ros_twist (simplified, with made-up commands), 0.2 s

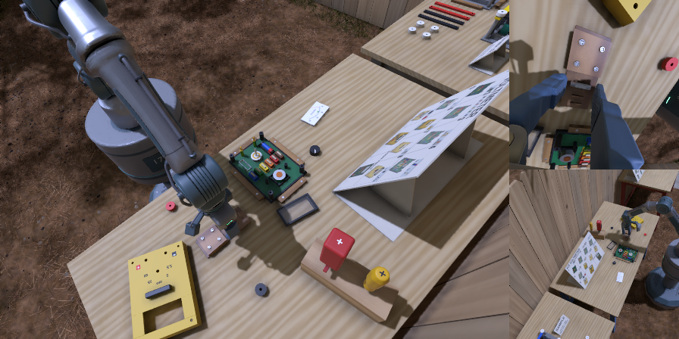R 564 11 46, -17 -1 -98, -98 -4 17, 45. Base. Camera 892 -24 697, -49 25 -84, 62 78 -13

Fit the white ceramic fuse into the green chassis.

twist: {linear: {x: -0.001, y: 0.008, z: -0.001}, angular: {x: 0.00, y: 0.00, z: 0.00}}
gripper: {position: 0.045}
cmd_vel: {linear: {x: 0.000, y: 0.000}, angular: {z: 0.00}}
